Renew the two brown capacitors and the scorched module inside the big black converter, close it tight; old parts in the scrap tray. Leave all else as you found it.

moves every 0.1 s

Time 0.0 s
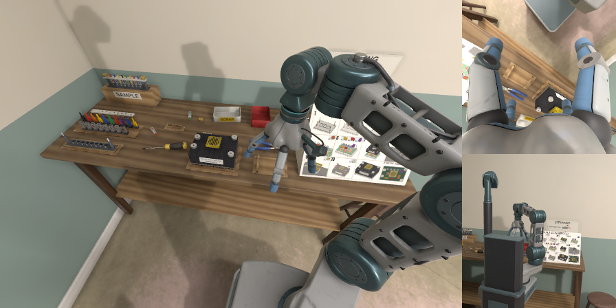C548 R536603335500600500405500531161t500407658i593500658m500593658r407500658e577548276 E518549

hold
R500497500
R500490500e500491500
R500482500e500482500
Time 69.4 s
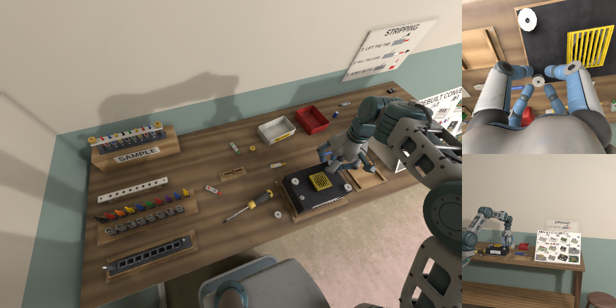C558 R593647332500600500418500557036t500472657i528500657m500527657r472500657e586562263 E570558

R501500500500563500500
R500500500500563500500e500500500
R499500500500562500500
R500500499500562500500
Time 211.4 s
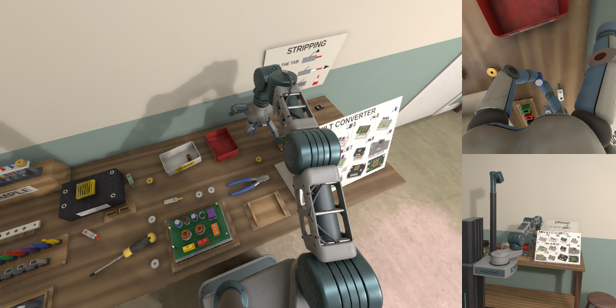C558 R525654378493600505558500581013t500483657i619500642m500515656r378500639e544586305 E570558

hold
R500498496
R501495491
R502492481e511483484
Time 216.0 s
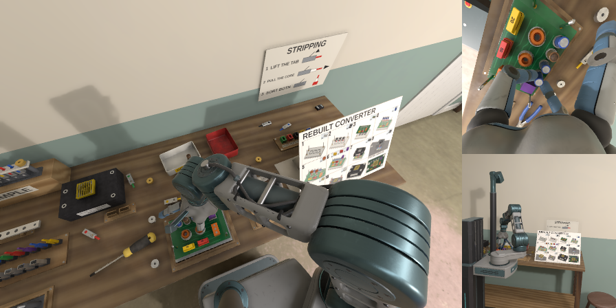C558 R477652289491600499483500599013t500483657i619500642m500515656r378500639e537554257 E570558

R500502500500493500500
R500502500500521500500
R500501499500506500500
R500502500500479500500
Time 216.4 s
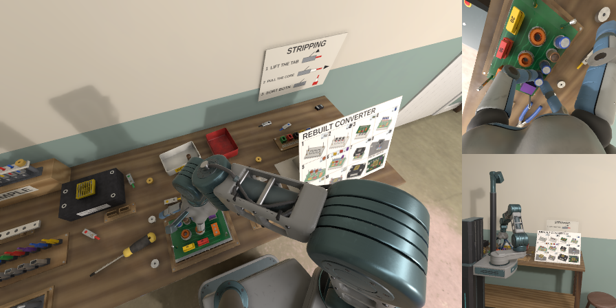C558 R477653289491600499483500598013t500483657i619500642m500515656r378500639e537554257 E570558

R500502500500494500500
R500503500500521500500
R500503499500506500500
R500503500500479500500
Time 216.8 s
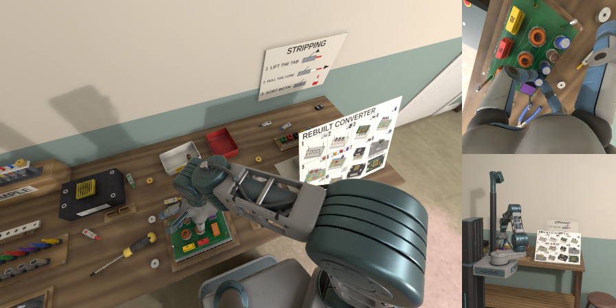C558 R476653289491600499482500598013t500483657i619500642m500515656r378500639e537554257 E570558

R500503500499494500500
R500504500499521500500
R500504500500506500500
R500504500500479500500
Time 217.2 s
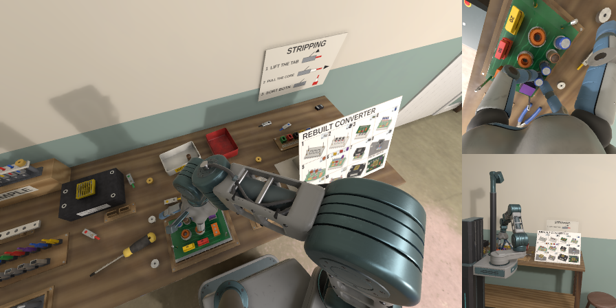C558 R476654289491600498482500598013t500483657i619500642m500514656r378500639e536554258 E570558

R500504500500494499500
R501504500500523499500
R501505499500517500500
R501505500500495500500
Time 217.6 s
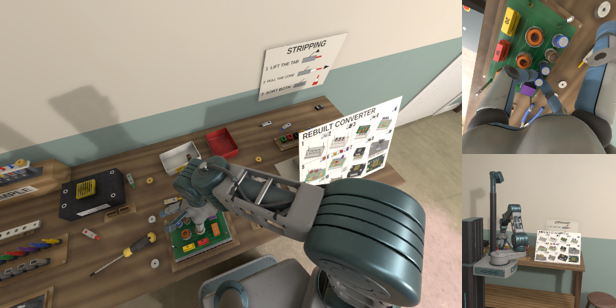C558 R476654289491600499491500600012t500483657i619500642m500514656r378500639e536554258 E570558

R501505500500488500500
Re500508501
hold
hold
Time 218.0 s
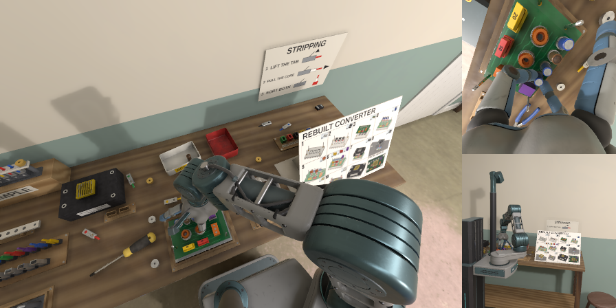C558 R476655289491600499483500599012t500483657i619500642m500514656r378500639e536555258 E570558

hold
R500500500
R500498500
R500496500
R500495500
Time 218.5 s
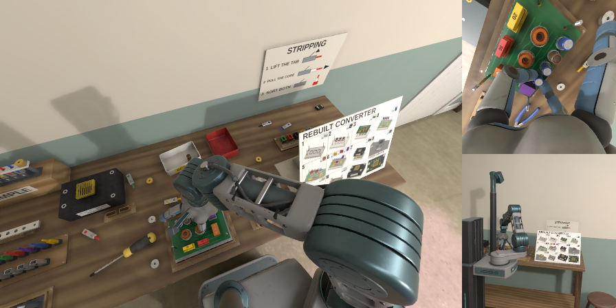C558 R477654289491600499483500599013t500483657i619500642m500515656r378500639e537555257 E570558

R500496500
R500498500
hold
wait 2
R500501500
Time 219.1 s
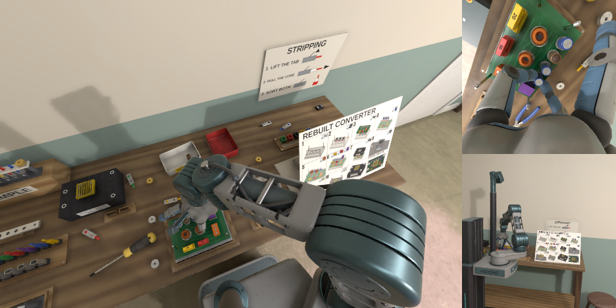C558 R477653289491600499483500599013t500483657i619500642m500515656r378500639e537554257 E570558

R500502500
R500503500
R500503500
R500504499
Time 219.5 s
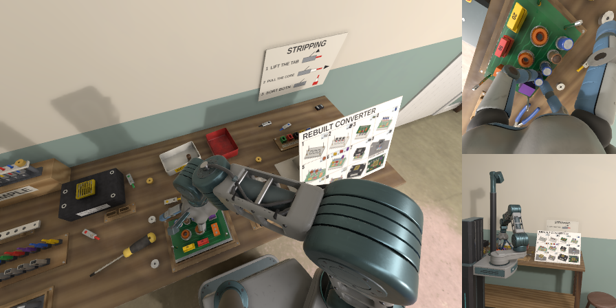C558 R477655289491600499483500599013t500483657i619500642m500515656r378500639e536555258 E570558

R500504499
hold
hold
Rt500507497i503500497m500488494r497500498
R500501500t500502499i501500499m500496498r499500499
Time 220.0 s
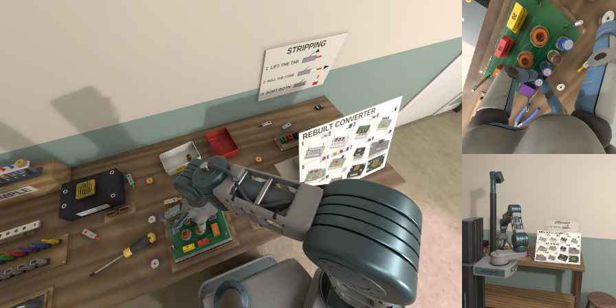C558 R476655289491600499483500599013t500483657i619500642m500514656r377500639e536555258 E570558

R500498500t500499500i499500500m500501500r501500500
R500494500t500497500m500503500r502500501
R500486499t500496500i499500501m500504500
R499479499
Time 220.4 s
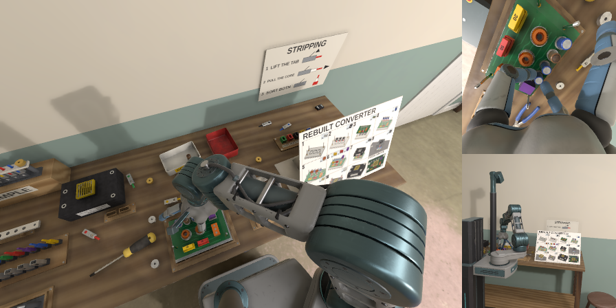C558 R477652289491600499483500599019t500480657i619500642m500517657r378500639e537554257 E570558

R493475497500500498500i501500500m500503500
R486477495500500497500i503500498m500503500r499500500
R477483492500500496500t500499500i503500497m500503501
R474491490501500495500i503500497m500503501r499500500
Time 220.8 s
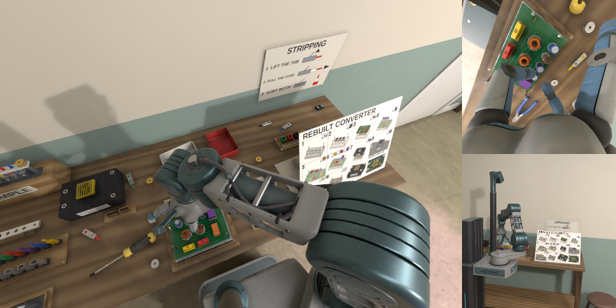C558 R471643287494600499483500599024t500478657i622500640m500521657r377500638e535553256 E570558

R476497491501500495500
R482500493501500496500
R491501497
Ri501500500
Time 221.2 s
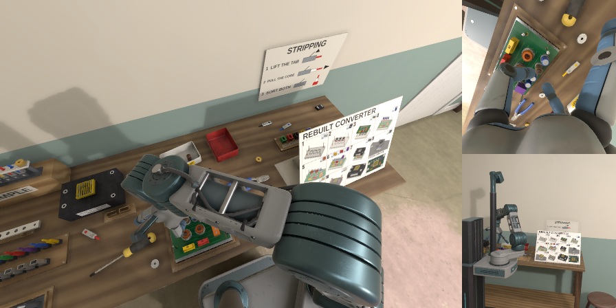C558 R464642284500600500483500599027t500477657i623500638m500523657r376500638e527555257 E570558

hold
hold
hold
hold
hold
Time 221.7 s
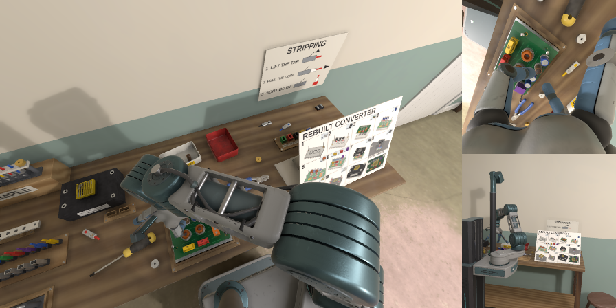C558 R464642284500600500483500599027t500477657i624500638m500523657r376500638e527555257 E570558

R500504499
R500510499
R501516499
R501520500
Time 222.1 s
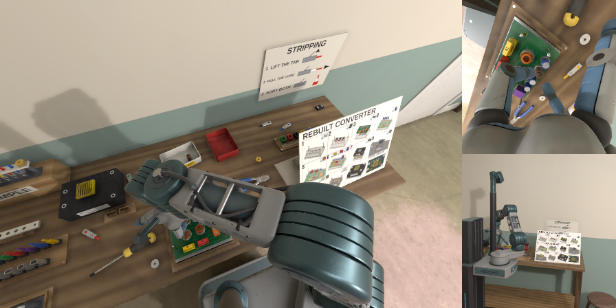C558 R464647284500600500483500599027t500477657i624500638m500523657r376500638e526555257 E570558

R500520500e497508502
R500517499
R500512500
R501507500
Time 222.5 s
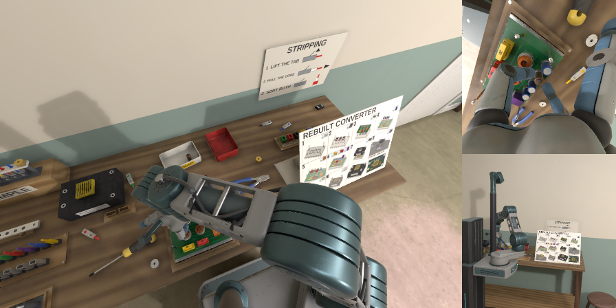C558 R464653284500600500483500599027t500477657i624500638m500523657r376500638e524557258 E570558

R500503500
hold
Rt500499501
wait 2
Rt500505500m500495500
hold
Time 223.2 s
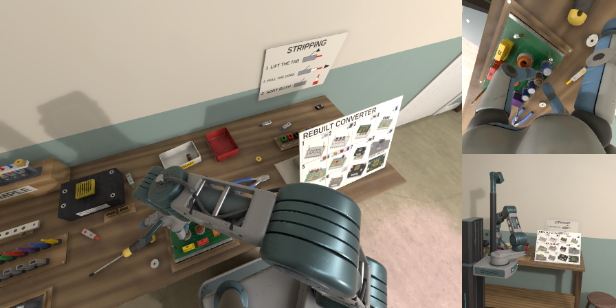C558 R464653284500600500483500599022t500480658i624500638m500521657r376500638e524558258 E570558

Rt500505500m500495500
Rt500501499m500499499
Rt500504498i499500501m500494497r501500501
Rt500508496i496500504m500488494r504500503
Rt500511495i493500506m500484492r507500506
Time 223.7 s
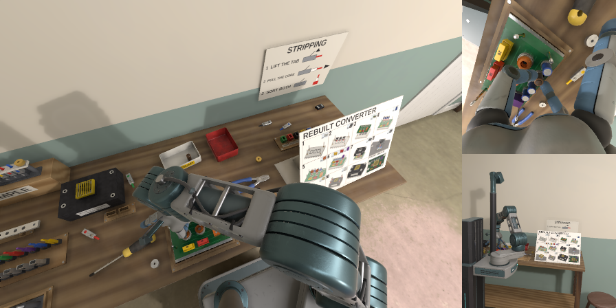C558 R464653284500600500483500599014t500484656i622500640m500516656r379500640e524558258 E570558

Ri493500506r507500506
Ri493500506r507500505
Ri493500505r507500505
Ri493500505r507500505
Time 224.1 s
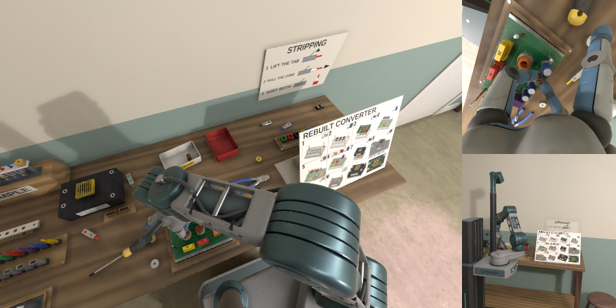C558 R464654284500600500483500599013t500484656i613500647m500516656r387500647e524558258 E570558

Ri494500504r507500505
Ri493500505r507500505
Rt500508496i502500498r498500498
Ri503500498r497500498
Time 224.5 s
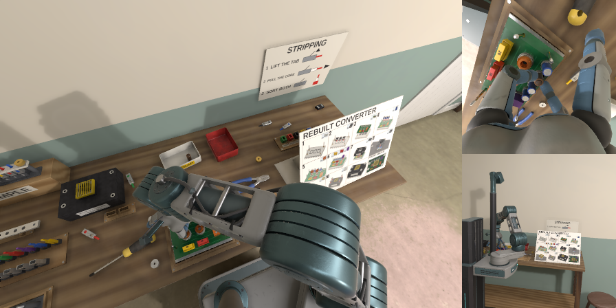C558 R464654284500600500483500599013t500484656i609500650m500516656r392500650e524558258 E570558

Ri502500498
Ri504500497r495500496
Rr496500497
Ri505500496r496500497
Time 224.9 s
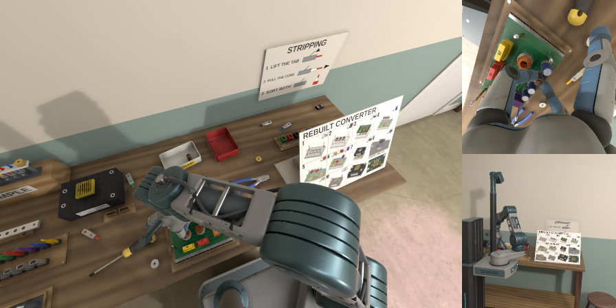C558 R464654284500600500483500599013t500484656i613500647m500516656r386500646e524558258 E570558

Ri505500496r494500496
hold
hold
hold
R500499500500489500500
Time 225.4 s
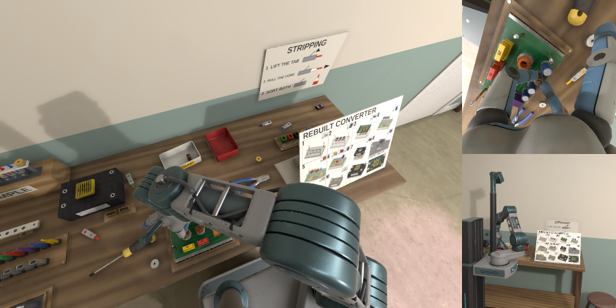C558 R464654284500600500483500599013t500484656i617500643m500516656r381500643e524558258 E570558

R500499500500484500500
R500498500500506500500
R500498500500527500500
R500498500500507500500
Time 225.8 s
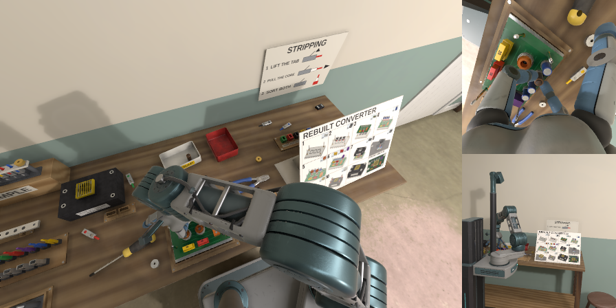C558 R464653284500600500489500599013t500484656i618500643m500516656r381500643e524557258 E570558

R501499500500479500500
R501499500500494500500
R500499500500521500500
R500498500500506500500
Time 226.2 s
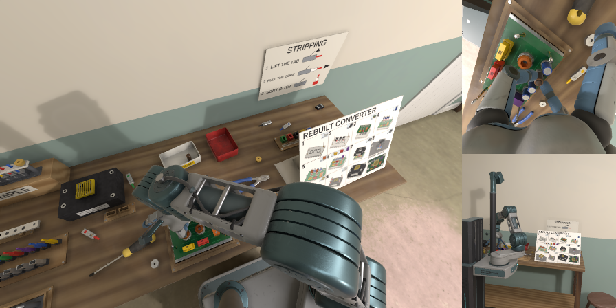C558 R464653284500600500489500599013t500484656i618500643m500516656r381500643e524557258 E570558

R500498500500479500500
R500498500500494500500
R500499499500521500500
R500499499500506500500
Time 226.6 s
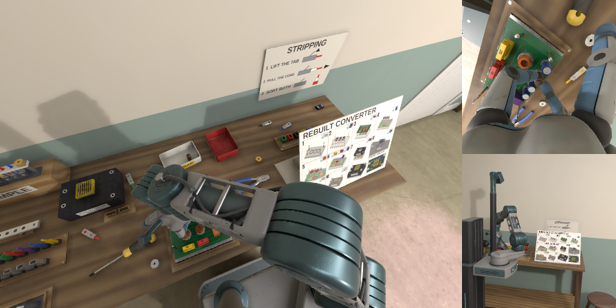C558 R464652284500600500490500599013t500484656i618500643m500516656r381500643e524557258 E570558

R500499500500479500500
R500499500500494500500
R500499500500523500500
R500498500500517500500
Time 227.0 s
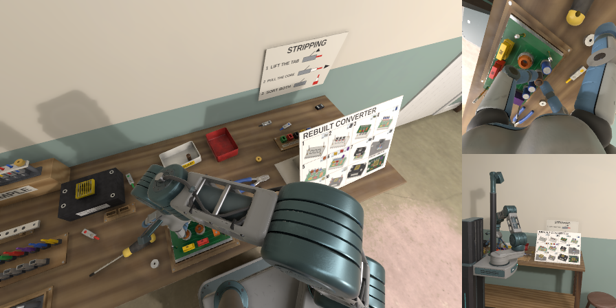C558 R464652284500600500491500600013t500484656i618500643m500516656r381500643e524557258 E570558

R500498500500494500500
R500496500500487500500
R500494499
R500489499
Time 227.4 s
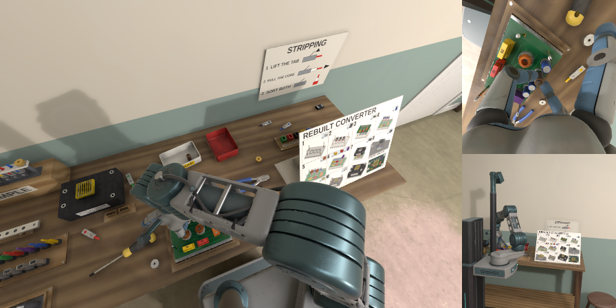C558 R464650284500600500483500599013t500484656i618500643m500516656r381500643e525556258 E570558

R500485500
R500483500
R501483500
R500486500
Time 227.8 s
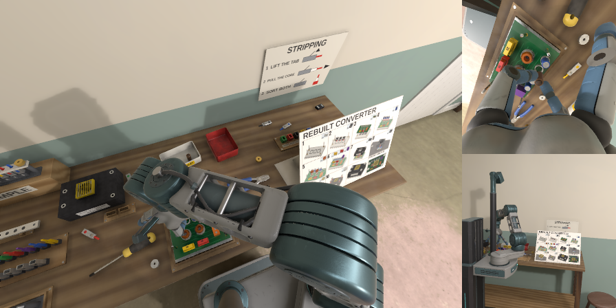C558 R464644284500600500483500599013t500484656i618500643m500516656r381500643e527555257 E570558

R500491500
hold
hold
hold
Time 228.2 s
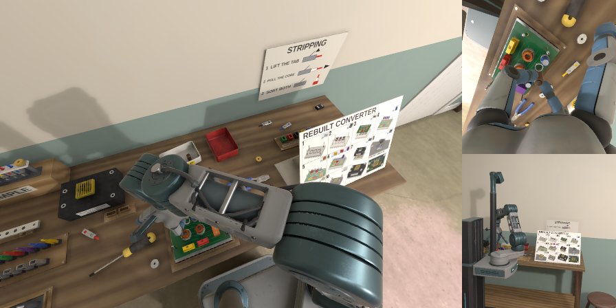C558 R464641284500600500483500599013t500484656i618500643m500516656r381500643e527554257 E570558

R498494505500501500500
R496488511501502500500
R492479521501503501500
R488474530502505501500
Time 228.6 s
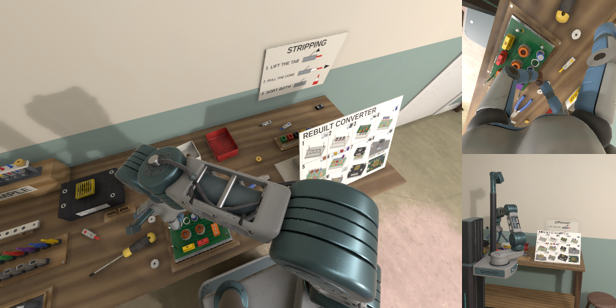C558 R462637289499600500486499599013t500484656i618500643m500516656r381500643e526554258 E570558

R483474541502507501500
R480481548502508502500
R478490554502508502500
R477497556503509502500
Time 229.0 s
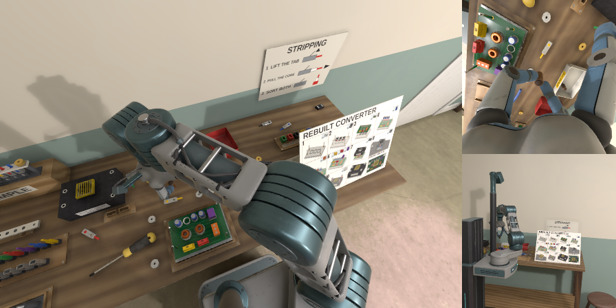C558 R455628308497600503496497600013t500484656i618500643m500516656r381500643e517559267 E570558

R476501557503509502500
R477505556503509503500
R479515552503508503500
R481526546503508503500
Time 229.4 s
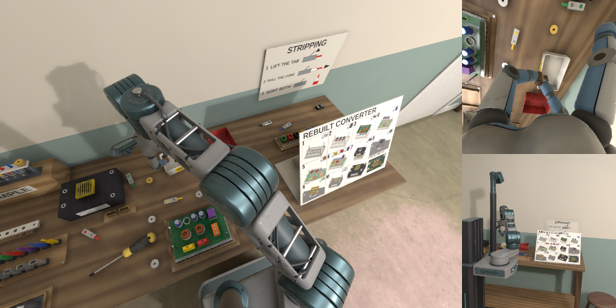C558 R445630331495600506509495599013t500484656i618500643m500516656r381500643e503570279 E570558

R484535537503507502500
R488538530503505502500
R491531521502503502500
R494521513502502501500
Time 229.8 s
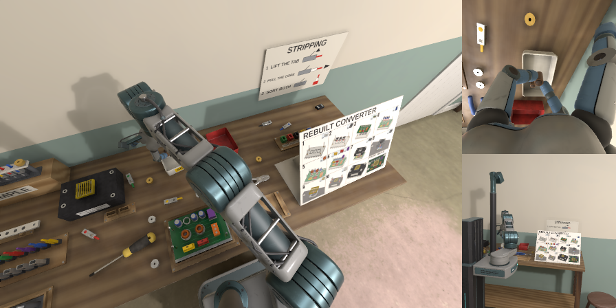C558 R440644343493599508517493598013t500484656i618500643m500516656r381500643e495581286 E570558

R497511506
hold
hold
hold
